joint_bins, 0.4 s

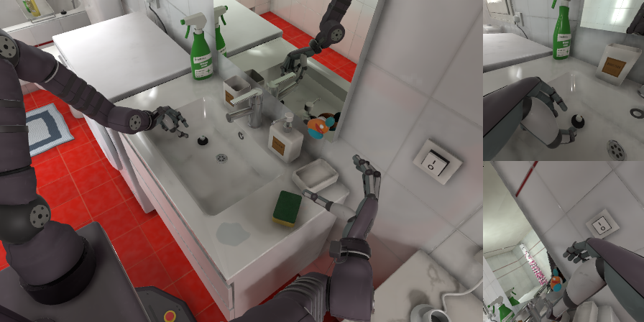R joints 14 26 0 118 -65 -67 86, 660 -152 345, 23 97 -10, 91 -18 39, 114, tips 15 -24 137, 21 109 141, 4 109 141, -13 110 136, -28 111 118. L joints 46 21 5 126 164 28 -139, 570 408 94, 55 -33 -77, -50 -86 1, 20, tips 15 -16 139, 15 -67 140, 7 -35 80, -9 -32 70, -22 -32 63. Torso joints 454. Camera 242 -373 919, 38 51 -77, 81 -59 1

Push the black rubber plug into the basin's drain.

128 128 128 128 128 128 128 255 128 128 128 128 128 128 128 128 128 128 128 128 128 128 128 127 131 127 126 128 128 128 44 128 128 128 128 128 128 128 128 128 128 128 128 128 128 128 128
